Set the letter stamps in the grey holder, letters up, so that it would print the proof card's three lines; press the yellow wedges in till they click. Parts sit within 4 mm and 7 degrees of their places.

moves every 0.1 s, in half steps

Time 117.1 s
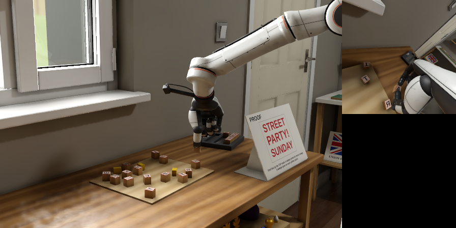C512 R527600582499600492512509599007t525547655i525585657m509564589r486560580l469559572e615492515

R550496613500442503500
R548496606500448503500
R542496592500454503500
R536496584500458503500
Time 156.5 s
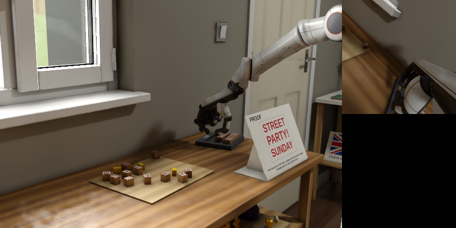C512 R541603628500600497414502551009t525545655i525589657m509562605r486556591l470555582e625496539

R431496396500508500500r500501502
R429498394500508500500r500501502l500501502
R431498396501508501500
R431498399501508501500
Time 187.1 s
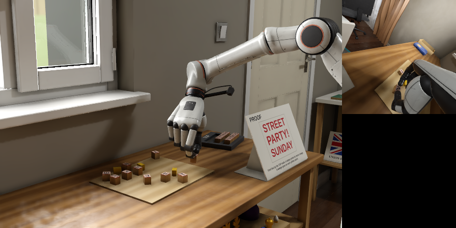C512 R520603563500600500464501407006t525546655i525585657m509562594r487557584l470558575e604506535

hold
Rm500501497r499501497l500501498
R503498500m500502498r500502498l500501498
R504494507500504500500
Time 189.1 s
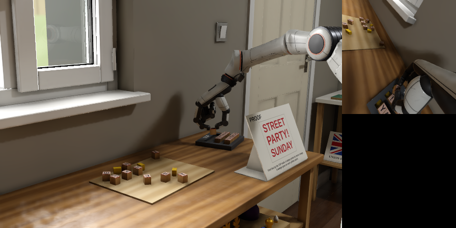C512 R544600639511599495401511507007t525546655i525585657m509564589r485561579l469560572e620513557

R532500605504546496500
R529504594503540497500
R523508577503532497500
R514510549504520498500
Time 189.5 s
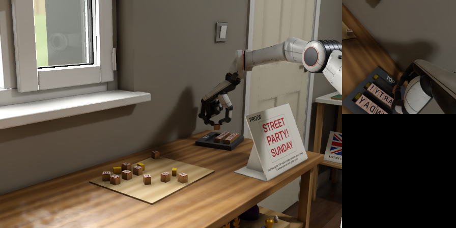C512 R551601662512599490410515541007t525546655i525585657m509564589r485561579l469560572e620523566

R506510522504510498500
R503506508
hold
hold
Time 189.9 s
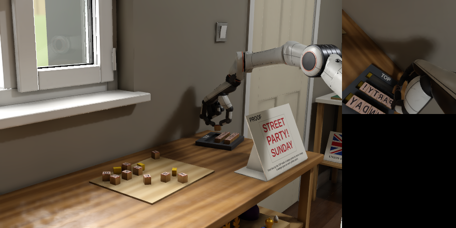C512 R552603666512599491412515545007t525546655i525585657m509564589r485561579l469560572e620526568

hold
R500498497501500501500
hold
R501506496
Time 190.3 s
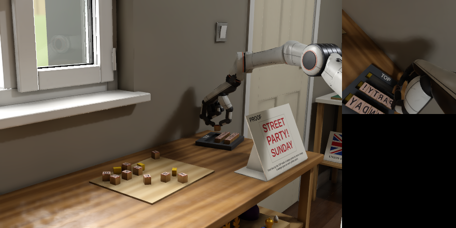C512 R552603666511599492412514545007t525546655i525585657m509564589r485561579l469560572e620525567

R501516496499502501500
R501518496497502503500
R500514497
R499508499
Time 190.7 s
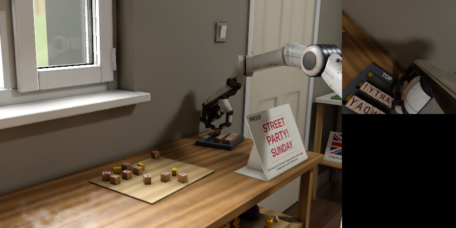C512 R552607665510599490412514546007t525546655i525585657m509564589r485561579l469560572e620526568

R496506502
R497502500503500506500
R503502497507500513500
R507500498509500514500
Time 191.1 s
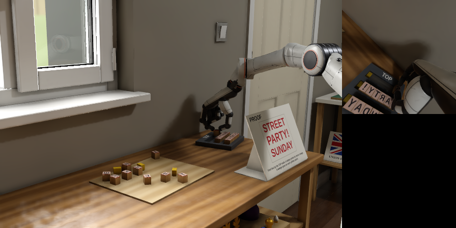C512 R552608666506600492412509546007t525546655i525585657m509564589r485561579l469560572e621524567

R508502500507500513500
R508502500505500510500
hold
hold
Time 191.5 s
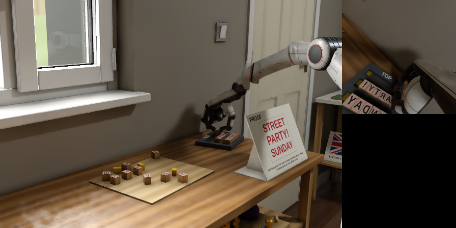C512 R552609666499600496411501546007t525546655i525585657m509564589r485561579l469560572e624520566

hold
hold
hold
R501496496
hold
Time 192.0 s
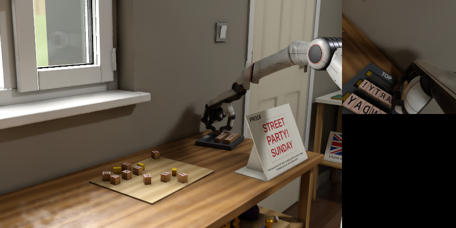C512 R552609666499600496411501546007t525546655i525585657m509564589r485561579l469560572e624520565

hold
Rt500512494i502489494
Rt500505498i501495498
Rt500499500i500501500
hold
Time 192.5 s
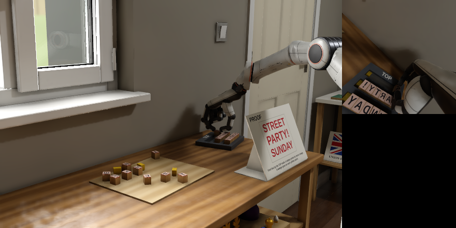C512 R553609666499600496411501546007t525546655i525585657m509564589r485561579l469560572e624520565

Rt500498500i500502500
Rt500498500i499504500m500499503r500499502l500499502
Rt499500500m500499508
Rt500501500i500501499m500497510r500497509l501497507
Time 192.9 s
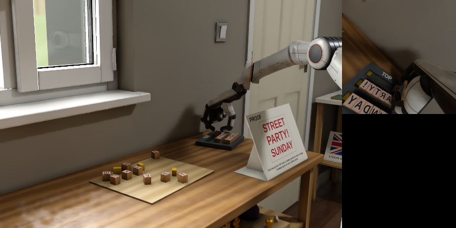C512 R553609666499600496411501546010t525544655i525589657m509563592r486560581l468559573e624520565

Rt500501500m500499510r500498506l501498504
R498488496m500500508r501496506l501498508
R498476493r500498505l501499506
R494470472500502500500m500501503l501499506
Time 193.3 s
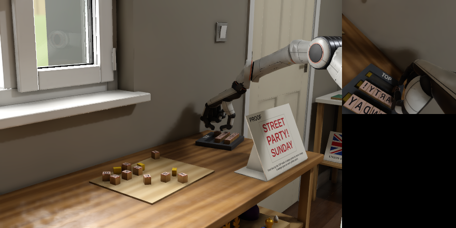C512 R552608666499600496411501546009t525545655i525588657m509561603r486556588l469556581e624519565

R486472445500504500500t500499500i500501500
R475478419503506500500t500498500i500502500r500501502
R469484399503506500500m500500501r500501502
R466492385501508499500r500501502
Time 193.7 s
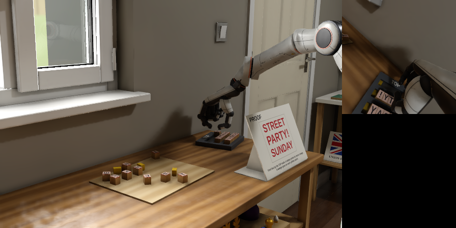C512 R547603650498600497413500550011t525543655i525590657m509562605r486556593l470555585e624506552

R467496383500508497500
R466498382499508499500
R466496388500508500500
R466498385500508500500
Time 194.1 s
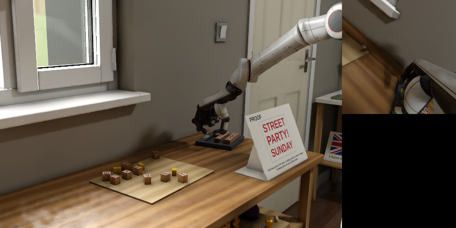C512 R539602625499600498417500556012t525543655i525590657m509562605r486557594l470555585e625495535

R467498386500508497500
R466498385499508499500
R467496389500508500500
R467498389500508500500
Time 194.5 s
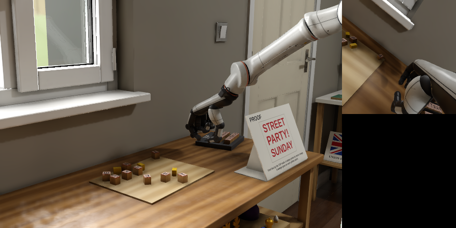C512 R532602600499600499421500562012t525543655i525590657m509562605r486557594l470555585e628489522

R467498392499508499500
R469498396499508499500
R469498396500506500500
R469498396500506500500
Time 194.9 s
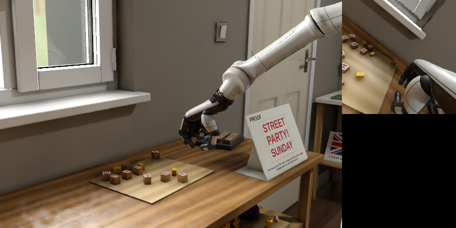C512 R525602577499600500425499566012t525543655i525590657m509562605r486557594l470555585e630486512

R467500392499508499500
R466500388499508499500
R467502389499508499500
R469506396499508499500
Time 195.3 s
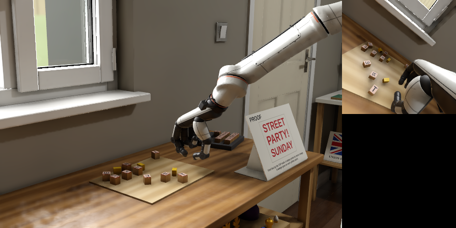C512 R517602553500600501429499571012t525543655i525590657m509562605r486557594l470555585e629485506

R474512414
R481516438500502500500
R491518466499502501500
R498516487
